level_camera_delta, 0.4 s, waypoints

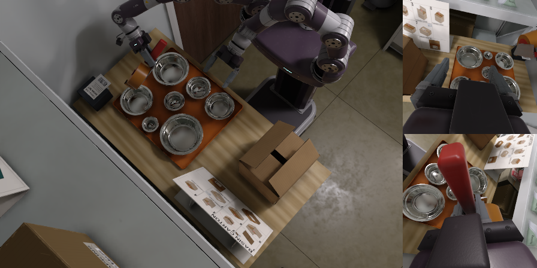R -306 1495 797, 44 71 -55, -10 -57 -82, 26. L -41 1464 702, -59 54 -61, -72 1 70, 94. Base. Camera 2649, -6 95 30, 100 7 0

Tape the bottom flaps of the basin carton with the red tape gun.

R521452447491516470474 L500500500 B500500500
